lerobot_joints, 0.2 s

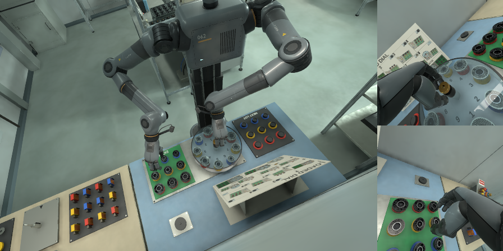R joints -21 70 -13 126 19 -60 73, 447 -403 126, -1 1 -100, 90 -43 -1, 44, tips 17 16 124, 26 77 125, 6 77 125, -13 40 66. L joints 90 17 -103 101 -136 71 -65, 408 -97 93, 0 0 -100, -100 7 0, 28, tips 16 -24 124, 26 -71 125, 6 -65 125, -14 -43 56. Torso joints 849. Base. Camera 829 -240 932, -55 2 -83, 24 96 -14
{"right_j1.pos": -21.2, "right_j2.pos": 69.7, "right_j3.pos": -12.6, "right_j4.pos": 125.9, "right_j5.pos": 18.7, "right_j6.pos": -59.6, "right_j7.pos": 72.7, "right_grip.pos": 46, "right_thumb_x.pos": 16.6, "right_thumb_y.pos": 16.2, "right_thumb_z.pos": 123.7, "right_index_x.pos": 26.3, "right_index_y.pos": 77.2, "right_index_z.pos": 124.8, "right_middle_x.pos": 5.6, "right_middle_y.pos": 77.2, "right_middle_z.pos": 124.6, "right_ring_x.pos": -13.1, "right_ring_y.pos": 40.2, "right_ring_z.pos": 66.2, "left_j1.pos": 89.5, "left_j2.pos": 17.5, "left_j3.pos": -103.4, "left_j4.pos": 100.8, "left_j5.pos": -136.0, "left_j6.pos": 70.9, "left_j7.pos": -64.8, "left_grip.pos": 29, "left_thumb_x.pos": 16.5, "left_thumb_y.pos": -23.6, "left_thumb_z.pos": 123.8, "left_index_x.pos": 25.7, "left_index_y.pos": -71.0, "left_index_z.pos": 125.1, "left_middle_x.pos": 5.6, "left_middle_y.pos": -65.3, "left_middle_z.pos": 124.9, "left_ring_x.pos": -13.6, "left_ring_y.pos": -42.8, "left_ring_z.pos": 56.1, "t1.pos": 848.9, "forward.pos": 0.0, "left.pos": 0.0, "turn_left.pos": 0.0}

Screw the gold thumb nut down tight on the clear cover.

{"right_j1.pos": -21.9, "right_j2.pos": 69.8, "right_j3.pos": -12.1, "right_j4.pos": 125.9, "right_j5.pos": 18.8, "right_j6.pos": -59.1, "right_j7.pos": 72.6, "right_grip.pos": 46, "right_thumb_x.pos": 16.7, "right_thumb_y.pos": 15.6, "right_thumb_z.pos": 123.7, "right_index_x.pos": 26.5, "right_index_y.pos": 77.2, "right_index_z.pos": 124.7, "right_middle_x.pos": 5.6, "right_middle_y.pos": 77.0, "right_middle_z.pos": 124.4, "right_ring_x.pos": -13.3, "right_ring_y.pos": 40.7, "right_ring_z.pos": 66.1, "left_j1.pos": 89.0, "left_j2.pos": 12.9, "left_j3.pos": -101.7, "left_j4.pos": 97.3, "left_j5.pos": -134.3, "left_j6.pos": 74.1, "left_j7.pos": -63.8, "left_grip.pos": 35, "left_thumb_x.pos": 16.5, "left_thumb_y.pos": -20.6, "left_thumb_z.pos": 123.8, "left_index_x.pos": 25.7, "left_index_y.pos": -70.3, "left_index_z.pos": 124.6, "left_middle_x.pos": 5.6, "left_middle_y.pos": -71.4, "left_middle_z.pos": 124.9, "left_ring_x.pos": -13.6, "left_ring_y.pos": -42.3, "left_ring_z.pos": 59.1, "t1.pos": 848.9, "forward.pos": 0.2, "left.pos": 0.0, "turn_left.pos": 0.1}
